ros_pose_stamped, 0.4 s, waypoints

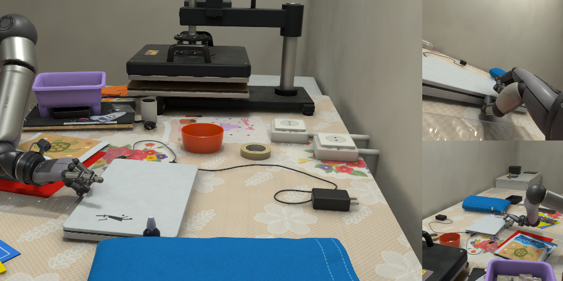R 325 -591 29, 63 -40 -67, 16 -77 62, 1, tips 12 21 92, 17 32 57, 6 37 62, -15 122 82. Camera 5 -1340 430, 59 72 -35, 78 -63 2
pose: {position: {x: 0.3248, y: -0.5912, z: 0.0287}, orientation: {x: 0.894, y: 0.185, z: 0.293, w: 0.284}}
gripper: {position: 0.0010}
thumb: {thumb_x: 0.0120, thumb_y: 0.0209, thumb_z: 0.0923}
index: {index_x: 0.0167, index_y: 0.0318, index_z: 0.0573}
middle: {middle_x: 0.0057, middle_y: 0.0371, middle_z: 0.0619}
ring: {ring_x: -0.0146, ring_y: 0.1215, ring_z: 0.0816}

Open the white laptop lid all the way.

pose: {position: {x: 0.3272, y: -0.5903, z: 0.0326}, orientation: {x: 0.882, y: 0.247, z: 0.229, w: 0.328}}
gripper: {position: 0.0000}
thumb: {thumb_x: 0.0142, thumb_y: 0.0224, thumb_z: 0.0906}
index: {index_x: 0.0166, index_y: 0.0314, index_z: 0.0579}
middle: {middle_x: 0.0057, middle_y: 0.0371, middle_z: 0.0620}
ring: {ring_x: -0.0152, ring_y: 0.1212, ring_z: 0.0820}
